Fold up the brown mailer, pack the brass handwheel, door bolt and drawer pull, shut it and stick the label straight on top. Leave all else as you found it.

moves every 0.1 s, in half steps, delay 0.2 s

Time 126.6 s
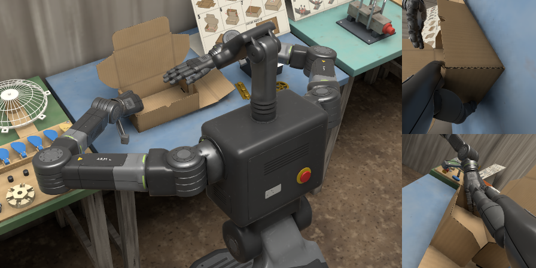C544 R497786594464587467423452458029t555604575i527643597m504654602r483645597l461620589e604757598 L445800577473577558416511447004t514461623i521443623m504441624r488440621l473437609e413749466

R500500500l499504495
hold
R501502502
R509520516495504497500t499500500
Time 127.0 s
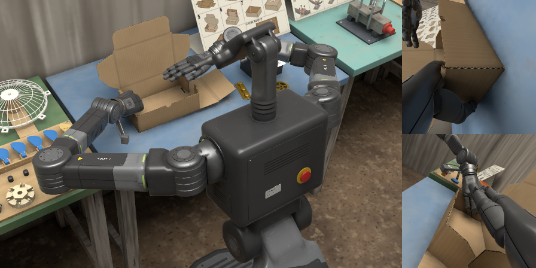C544 R497786594464587466423452459029t556604574i527643597m504654602r483645597l460620589e604757598 L445800577474577558416511447004t513461623i521443623m504442624r488440622l473437609e413749466

R516538529493506496500
R520548536490506494500
R520546534490506494500
R512538522
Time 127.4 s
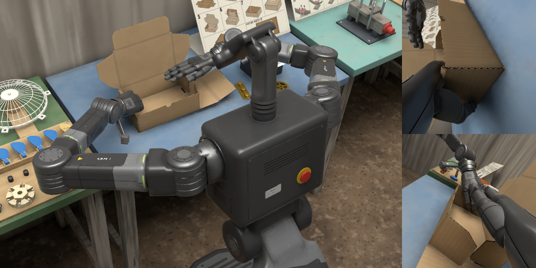C544 R499791598464586464421452462029t555604574i527643597m504654602r483645597l460620589e604760597 L445800577474577558416511447004t513461623i521443623m504442624r488440622l473437609e413749466

R506530509
R502526501
R502526501l500503496 L500522500
R500526500499500498500e498504501
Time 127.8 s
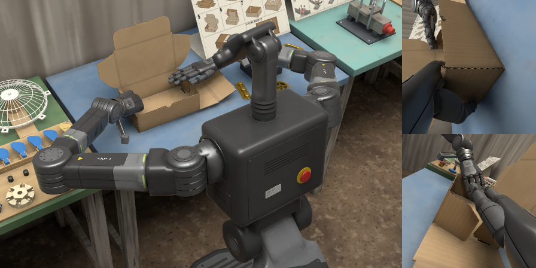C544 R502798602465586462419452466029t555604574i527643597m504654602r483645597l460620588e604763596 L446800577474577558416511447004t513461623i521443623m504441624r488440622l473437609e413749466

R500526500l499502496
R503524495
R504520491l499497502
R505520488l498497502
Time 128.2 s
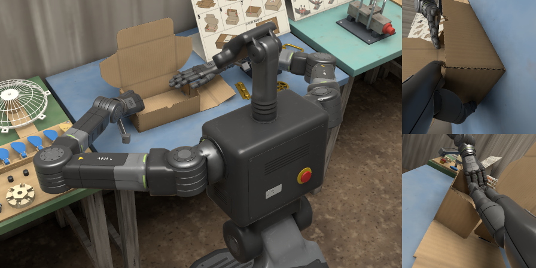C544 R502801602464586463420451466029t555604574i527643597m504654602r483645597l461624584e604764596 L446800577472578557416509446004t513461623i521443623m504441624r488440622l472437609e413749467

R503520489496500495500l498497502
R500520494501500496500l498496502
R498520499503500497500l497498500
R496514499501500498500l498498499
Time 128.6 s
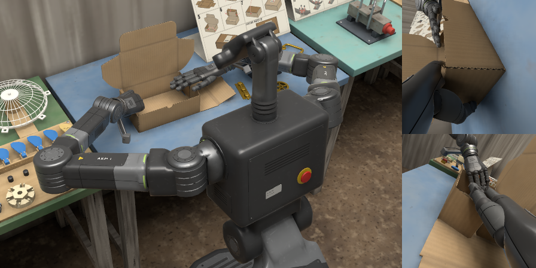C544 R503802600463586464420451465029t555604574i527643597m504654602r483645597l461625584e606765595 L446800577472578557416509446004t513461623i521443623m504441624r488440622l472437609e413750467

Rl498501497
R498506499t500500501l499499501
hold
Rt499499502
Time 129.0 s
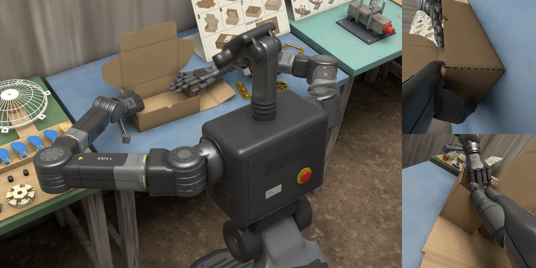C544 R502804600463586466420451464029t555604573i527643597m504654602r483645597l459623582e606765595 L446800577472578557416509446004t513461623i521443623m504441624r488440622l472437609e413750467

Rt499499502l500499502
Rl500499503 Lt506473487i500507497
Rt500499502 Lt505478490i500505498m500505498r500504499
Rl501498503 L498524499t504481493i500502499m500504499r500503499
